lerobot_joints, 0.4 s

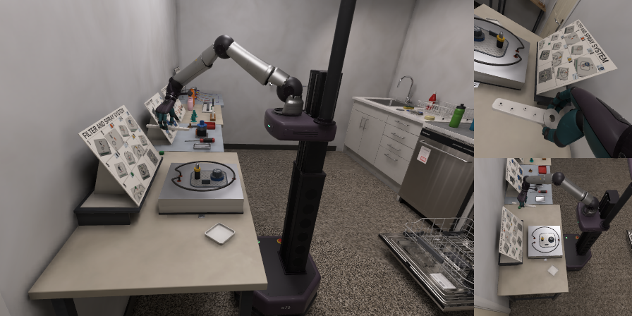R joints 19 63 -15 62 -124 -69 64, 637 -164 205, 0 0 -100, 46 89 0, 33, tips 15 22 124, 24 70 125, 6 70 125, -10 43 56, -22 42 51. Torso joints 884. Base. Camera 414 1124 589, -11 -91 -40, -99 9 6
{"j1.pos": 19.3, "j2.pos": 62.5, "j3.pos": -15.0, "j4.pos": 61.7, "j5.pos": -124.3, "j6.pos": -68.8, "j7.pos": 63.6, "grip.pos": 34, "thumb_x.pos": 15.4, "thumb_y.pos": 22.1, "thumb_z.pos": 124.3, "index_x.pos": 24.4, "index_y.pos": 69.7, "index_z.pos": 125.4, "middle_x.pos": 5.5, "middle_y.pos": 70.1, "middle_z.pos": 125.1, "ring_x.pos": -10.2, "ring_y.pos": 43.3, "ring_z.pos": 55.9, "little_x.pos": -21.8, "little_y.pos": 41.7, "little_z.pos": 51.0, "t1.pos": 883.6, "forward.pos": 0.0, "left.pos": 0.0, "turn_left.pos": 0.0}

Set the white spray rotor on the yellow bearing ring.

{"j1.pos": 16.9, "j2.pos": 58.1, "j3.pos": -14.7, "j4.pos": 71.3, "j5.pos": -121.0, "j6.pos": -61.8, "j7.pos": 64.1, "grip.pos": 19, "thumb_x.pos": 17.0, "thumb_y.pos": 38.9, "thumb_z.pos": 120.3, "index_x.pos": 23.1, "index_y.pos": 60.8, "index_z.pos": 123.4, "middle_x.pos": 5.5, "middle_y.pos": 63.0, "middle_z.pos": 123.0, "ring_x.pos": -10.2, "ring_y.pos": 43.0, "ring_z.pos": 55.7, "little_x.pos": -21.5, "little_y.pos": 41.7, "little_z.pos": 51.0, "t1.pos": 883.6, "forward.pos": 0.0, "left.pos": 0.0, "turn_left.pos": 0.0}
